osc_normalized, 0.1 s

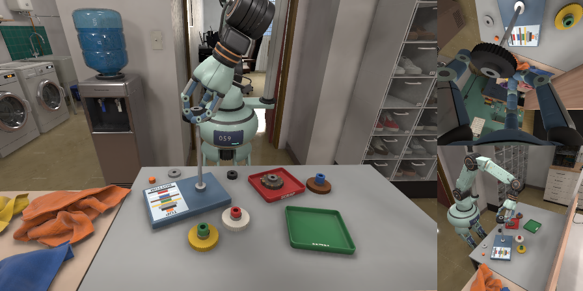R 510 -116 286, -11 -49 -87, 97 -22 0, 49, tips 0 -77 146, 7 10 146, -5 8 145. Base. Camera 1043 -61 480, -89 1 -46, 1 100 0

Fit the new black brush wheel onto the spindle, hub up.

[0.000, 0.002, -0.023, -0.008, -0.007, 0.000, 0.52, 0.000, 0.000, 0.000, 0.000, 0.000, 0.000, 0.000, 0.000, 0.000, 0.000, 0.000, 0.000]
